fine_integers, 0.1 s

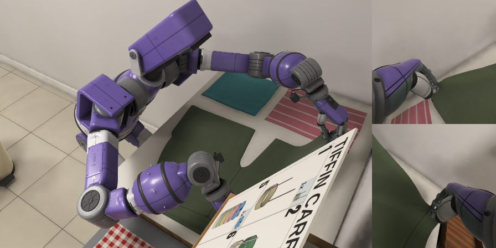R 605 -254 898, 5 0 -100, 100 0 5, 0, tips 19 44 122, 21 61 126, 4 59 126, -13 52 122. L 700 143 960, 6 0 -100, -100 1 -6, 0, tips 18 -46 121, 21 -60 126, 4 -57 124, -12 -53 122. Base. Camera 781 -732 1744, -42 60 -68, 83 56 -3
60516,-25374,89827,22028,21948,506,49,1856,4421,12169,2097,6075,12613,389,5864,12583,-1286,5229,12205,70033,14274,95972,-21853,21995,-650,0,1813,-4582,12104,2082,-6030,12551,426,-5676,12439,-1218,-5283,12198,0,0,0

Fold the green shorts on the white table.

59458,-25476,91229,21987,21717,788,0,1923,6624,11063,1971,4062,11775,456,4812,12092,-1284,5294,12198,67777,14273,98475,-21717,21859,-931,0,1849,-6545,11102,1987,-4092,11743,475,-4951,12079,-1220,-5359,12198,-19,3,-1
